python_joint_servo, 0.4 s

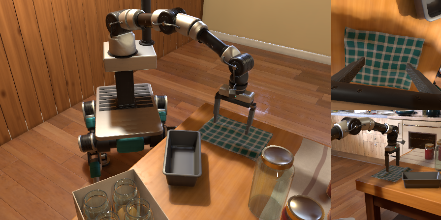R joints -36 71 1 39 0 71 79, 580 405 807, -1 0 -100, -69 -72 1, 128. Torso joints 149. Camera 1534 -47 1540, -82 15 -55, 17 98 1
arm.servo_j([-0.621, 1.236, 0.010, 0.680, -0.006, 1.234, 1.386])
arm.gripper.move(0.128)
torso.move(0.149)

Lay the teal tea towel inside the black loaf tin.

arm.servo_j([-0.631, 1.290, 0.005, 0.646, -0.008, 1.209, 1.395])
